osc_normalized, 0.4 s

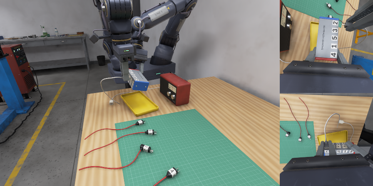R 548 -273 155, -4 2 -100, -100 3 4, 14. L 460 -215 119, 40 -27 -88, -1 -96 29, 60. Camera 1071 -410 344, -85 31 -44, 36 93 -4

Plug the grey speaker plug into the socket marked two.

[0.004, -0.015, -0.053, 0.118, 0.100, -0.035, 0.99, 0.002, 0.004, 0.003, 0.000, 0.000, 0.000, 0.08]
